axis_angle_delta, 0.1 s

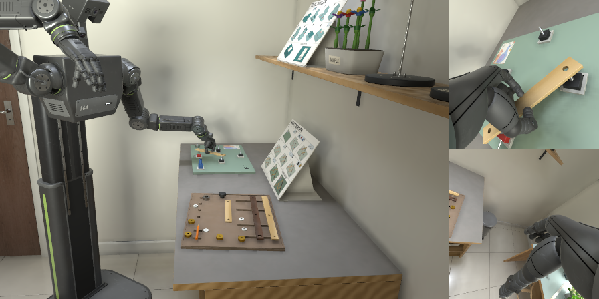R 453 -306 530, 0 0 -100, 100 0 0, 81, tips 13 -10 103, 18 89 104, 3 90 105, -11 90 102, -24 88 86. L 231 645 52, 2 -1 -100, -4 -100 1, 10, tips 15 -24 91, 14 -56 92, 5 -37 53, -8 -36 47, -18 -35 43. Base. Camera 1198 -919 657, -47 83 -30, 87 50 3

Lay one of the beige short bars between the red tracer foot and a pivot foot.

right position: 0.0 0.0 0.0
left position: -0.1 0.0 -0.7; gripper: 0.0; thumb: 0.1 -0.9 -0.4; index: 0.1 0.8 -0.3; middle: 0.0 0.0 0.0; ring: 0.0 0.0 0.0; little: 0.1 0.1 0.1
base: 0.0 0.0 0.0
